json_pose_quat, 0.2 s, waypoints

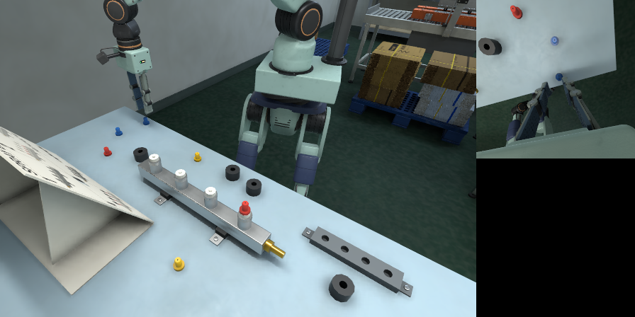R 283 -430 77, 0 1 -100, -34 -94 -1, 34. Base. Camera 931 101 496, -74 -23 -63, -31 95 3
{"arm": {"position": [0.283, -0.430, 0.077], "rotation": [0.003, -0.985, 0.173, 0.001], "gripper": 0.034}, "base": [0.000, 0.000, 0.000]}

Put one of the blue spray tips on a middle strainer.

{"arm": {"position": [0.278, -0.438, 0.071], "rotation": [0.000, -0.984, 0.178, 0.000]}}
